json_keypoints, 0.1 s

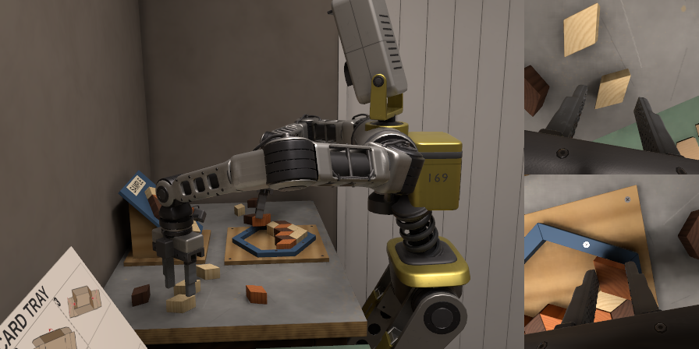R 372 -187 73, 21 2 -98, 10 -99 0, 31. L 503 280 55, 1 0 -100, -81 59 -1, 54. Base. Camera 240 1313 538, 8 -97 -23, -100 -8 -2
{"right": {"points": [347.3, -189.7, 190.3, 369.5, -161.6, 72.9, 374.6, -212.8, 72.9]}, "left": {"points": [502.1, 280.0, 175.0, 472.7, 301.5, 54.8, 532.8, 257.7, 55.3]}, "base": [0.0, 0.0, 0.000]}

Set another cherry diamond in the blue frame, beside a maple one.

{"right": {"points": [343.3, -188.1, 184.3, 365.8, -161.5, 66.9, 370.7, -209.8, 66.9]}, "left": {"points": [502.0, 279.9, 166.0, 472.7, 301.5, 45.8, 532.8, 257.7, 46.3]}}
